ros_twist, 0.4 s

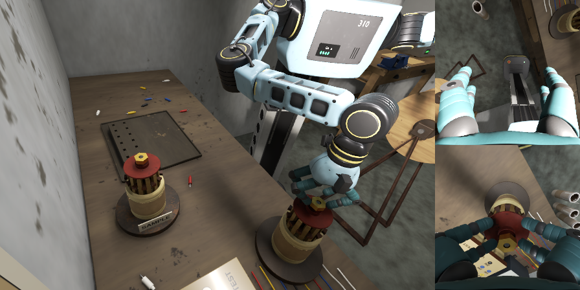R 550 -188 1016, 0 0 -100, 21 98 0, 38, tips 19 -27 112, 19 27 111, -19 24 109, -19 -24 109. L 421 151 1259, 0 0 -100, 0 -100 0, 112, tips 19 66 131, 19 -66 131, -19 -66 131, -19 66 131. Base. Camera 819 -469 1390, -76 13 -63, 7 99 11

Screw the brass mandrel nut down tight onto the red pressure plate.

right_twist: {linear: {x: 0.014, y: -0.035, z: 0.001}, angular: {x: 0.00, y: 0.00, z: 2.10}}
right_gripper: {position: 0.038}
right_thumb: {thumb_x: 0.000, thumb_y: 0.000, thumb_z: 0.000}
right_index: {index_x: 0.000, index_y: 0.000, index_z: 0.000}
right_middle: {middle_x: 0.000, middle_y: 0.002, middle_z: 0.001}
right_ring: {ring_x: 0.000, ring_y: -0.002, ring_z: 0.002}
left_twist: {linear: {x: 0.000, y: 0.000, z: 0.000}, angular: {x: 0.00, y: 0.00, z: 0.00}}
left_gripper: {position: 0.112}
left_thumb: {thumb_x: 0.000, thumb_y: 0.000, thumb_z: 0.000}
left_index: {index_x: 0.000, index_y: 0.000, index_z: 0.000}
left_middle: {middle_x: 0.000, middle_y: 0.000, middle_z: 0.000}
left_ring: {ring_x: 0.000, ring_y: 0.000, ring_z: 0.000}
cmd_vel: {linear: {x: 0.000, y: 0.000}, angular: {z: 0.000}}
